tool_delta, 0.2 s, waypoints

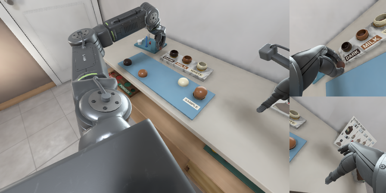R 333 239 181, 0 100 0, 88 0 47, 81, tips 13 -10 103, 18 89 104, 3 90 105, -11 90 102, -24 88 86. L 87 330 652, 0 100 -1, -63 -1 -77, 19, tips 13 -24 104, 20 -56 105, 5 -56 105, -8 -35 51, -18 -34 46. Base. Camera 446, 0 77 64, 100 0 0

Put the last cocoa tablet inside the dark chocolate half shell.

L524440501501499500486t500496499i500503499m500501500r500500500l500500501 B500500500
